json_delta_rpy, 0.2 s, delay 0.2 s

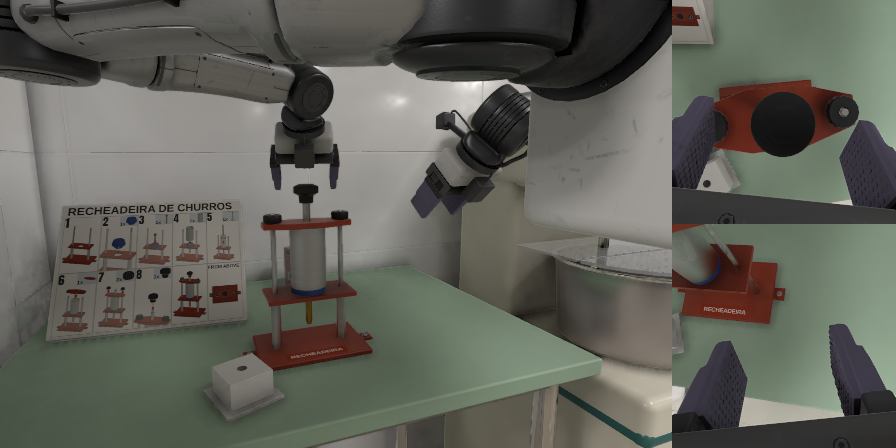R 399 23 1106, 69 18 -70, 26 -97 0, 60. L 537 214 1149, 58 -15 -80, -25 -97 0, 90. Base. Camera -161 387 1174, 94 -31 -15, -32 -95 -1

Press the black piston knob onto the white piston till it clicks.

{"left": {"position": {"x": -22.1, "y": 5.4, "z": 23.8}, "rotation": {"roll": -1.0, "pitch": -4.2, "yaw": 0.1}}}
